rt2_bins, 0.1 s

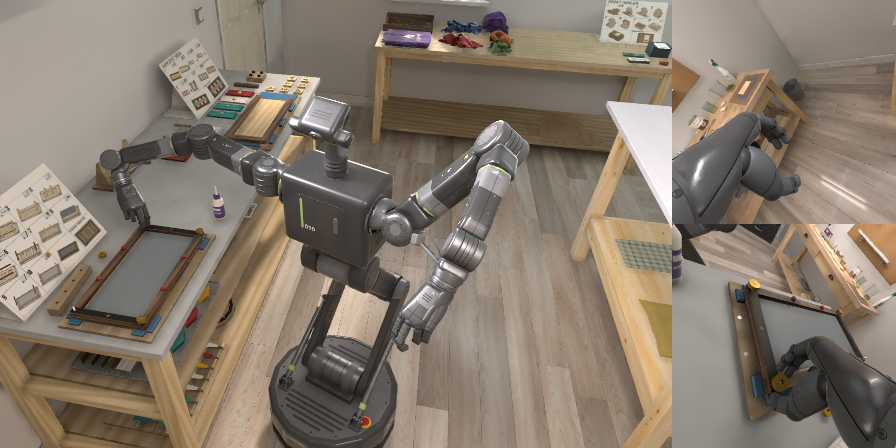R 199 -661 61, 2 0 -100, 35 94 1, 31, tips 15 24 124, 24 69 125, 6 70 125, -10 40 66, -21 39 59. L 331 393 271, 0 0 -100, -95 30 0, 46, tips 15 -16 124, 24 -77 125, 6 -77 125, -10 -40 66, -22 -39 60. Base. Camera 1015 607 1119, -68 -40 -62, -52 85 1

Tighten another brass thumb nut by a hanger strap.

0 128 128 128 128 128 128 172 128 128 128 128 128 128 128 128 128 128 128 128 128 128 128 128 128 128 128 128 128 133 128 128 128 128 128 128 128 128 128 128 128 128 128 128 128 128 128 128
